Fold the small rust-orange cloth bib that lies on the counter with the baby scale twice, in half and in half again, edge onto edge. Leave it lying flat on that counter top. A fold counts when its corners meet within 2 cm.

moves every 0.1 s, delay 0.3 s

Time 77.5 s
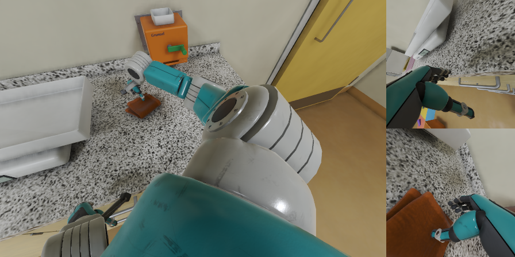C556 R448594351504600496426505567048t510502582i514560583m503560582r492560580l482560572e507559314 L447594254500600500590500456063t510508581i514431582m503430583r492430580l481431568e471584199

R501501498
hold
hold
R502498497t500503499i500495500m500495500r500495500l500497500
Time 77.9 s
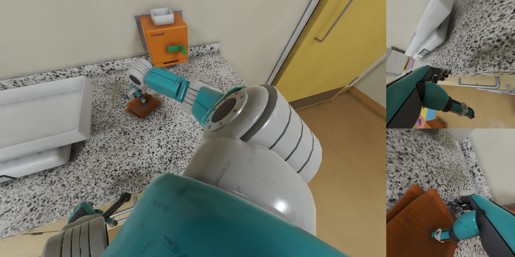C556 R448598351503600496428505569048t510502582i514560583m503560582r492560580l482560572e506561312 L447594254500600500590500456063t510508581i514431582m503430583r492430580l481431568e471584199

Rt500503500l500496500
R503499496t500504500i500495500m500495500r500495500l500496500
R503499496t500505500i500495500m500495500r500495500l499499499
R503499496i500495500m500495500r500495500l499500499
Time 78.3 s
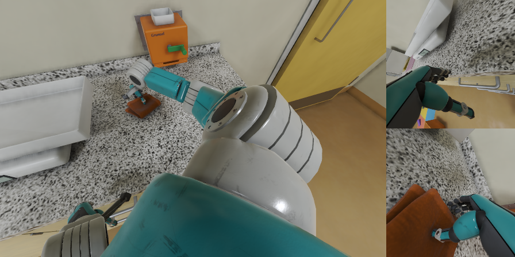C556 R448598351503600496428505569044t510503582i514557583m503558582r492558580l482557573e506561312 L447594254500600500590500456063t510508581i514431582m503430583r492430580l481431568e471584199

R503499496t500504500i500495500m500495500r500495500l499502499
R503499496t500505500i500495500m500495500r500495500l499502498
R503499497t500505500i500495500m500495500r500495500
R503499496t500505500i500495500m500495500r500495500l500506498
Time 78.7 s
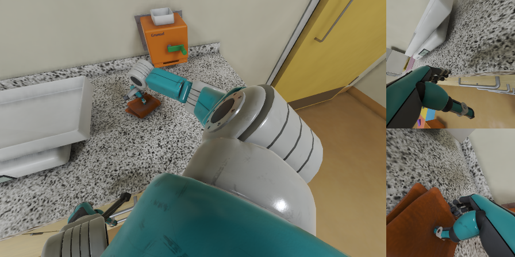C556 R449598350503600496428505569034t510507582i514551583m503551583r492552580l482552574e508561312 L447594254500600500590500456063t510508581i514431582m503430583r492430580l481431568e471584199

R503499496t500505500i500494500m500495500r500495500
R503499496t500505500i500494500m500495500r500495500
R503499496t500505500i500494500m500495500r500495500
R503499497t500505500i500494500m500495500r500495500
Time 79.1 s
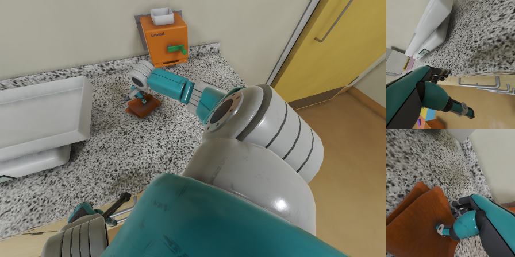C556 R450598349503600496428505569023t510512582i514545583m503545583r492546580l482557572e509561313 L447594254500600500590500456063t510508581i514431582m503430583r492430580l481431568e471584199

R503499497t500505500i500494500m500495500r500494500
Rt500505500i500493500m500495500r500494500
R502499498t500506500i500492499m500495500r500494500
Rt500507500i500492498m500494500r500494499
